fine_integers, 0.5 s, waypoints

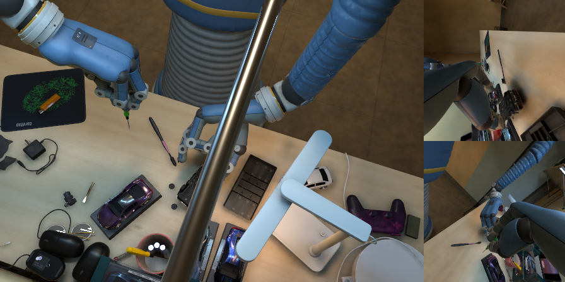R 605 -70 244, 13 14 -98, -18 98 12, 0, tips 27 62 197, 42 86 199, 11 89 199, -19 69 90. L 630 145 77, 81 -12 -57, 15 99 0, 56, tips 26 -19 197, 26 -131 200, 11 -70 120, -18 -65 106. Camera 1005 231 993, -44 -8 -90, -31 95 6
60506,-6962,24416,-2564,29793,1972,0,2677,6234,19739,4187,8570,19926,1127,8942,19938,-1924,6903,9031,63007,14511,7685,1608,21780,-844,5586,2637,-1869,19747,2647,-13115,19998,1063,-6975,11958,-1847,-6492,10643

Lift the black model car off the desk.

60513,-6939,24419,-2566,29797,1968,0,2707,6962,19530,4078,8286,19843,1119,8569,19780,-1928,6911,9033,63663,15574,7525,2468,21458,-1322,5466,2636,-1972,19848,2648,-13004,20008,1110,-6997,11999,-1845,-6492,10656
